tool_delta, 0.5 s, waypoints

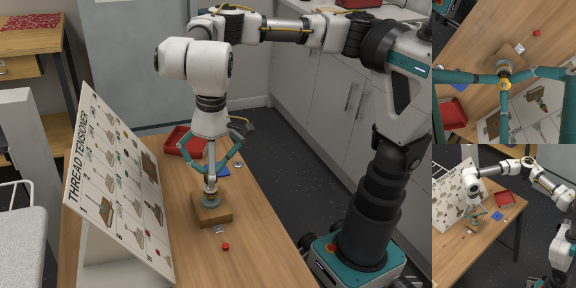R -7 548 611, 0 100 0, -84 0 -54, 19, tips 0 -15 166, 14 8 166, -14 9 166. Camera 640, 1 58 81, 100 -1 0

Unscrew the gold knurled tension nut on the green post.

R500499498500500440485t500513493i481491488m519487485
